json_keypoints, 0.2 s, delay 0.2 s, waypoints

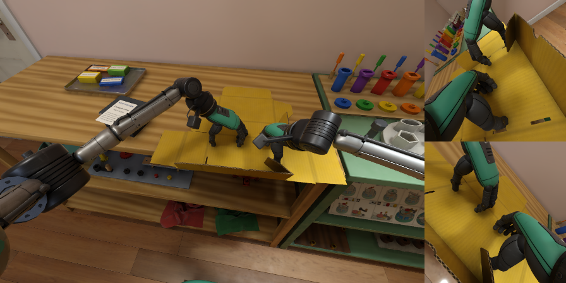R 491 -80 893, 3 1 -100, 94 33 3, 62, tips 13 9 124, 21 86 126, 4 86 125, -12 87 121, -27 88 109. L 526 47 877, 0 -1 -100, -19 98 -1, 64, tips 15 -6 124, 20 -85 125, 4 -84 125, -12 -87 122, -28 -89 109. Base. Head 10 43. Camera 115 14 1335, 66 13 -74, 17 -98 -1
{"right": {"points": [487.5, -81.0, 1013.1, 452.1, -93.5, 892.0, 529.4, -66.2, 894.3], "thumb": [13.1, 8.7, 124.2], "index": [21.0, 85.7, 125.7], "middle": [4.2, 85.7, 125.2], "ring": [-12.0, 86.6, 121.4], "little": [-27.2, 88.2, 109.2]}, "left": {"points": [525.7, 47.4, 996.6, 517.7, 87.9, 876.3, 534.1, 5.4, 876.9], "thumb": [14.8, -5.5, 123.8], "index": [20.5, -85.4, 125.0], "middle": [4.0, -83.9, 124.6], "ring": [-12.4, -86.8, 121.6], "little": [-27.6, -88.9, 108.8]}, "base": [0.0, 0.0, 0.000], "head": [0.176, 0.750]}

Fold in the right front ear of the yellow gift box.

{"right": {"points": [488.6, -75.3, 1008.3, 447.7, -87.5, 888.7, 526.9, -63.4, 887.8], "thumb": [16.8, 8.0, 124.2], "index": [21.1, 86.1, 125.7], "middle": [4.1, 84.9, 125.2], "ring": [-12.1, 86.5, 121.3], "little": [-27.1, 88.7, 109.3]}, "left": {"points": [525.7, 48.3, 979.3, 516.2, 89.9, 859.9, 532.6, 9.5, 858.8], "thumb": [15.5, -7.9, 124.2], "index": [20.9, -84.2, 125.3], "middle": [3.6, -83.8, 125.2], "ring": [-12.5, -86.7, 121.6], "little": [-27.7, -88.3, 109.3]}, "base": [-0.8, 0.0, 0.000], "head": [0.176, 0.748]}
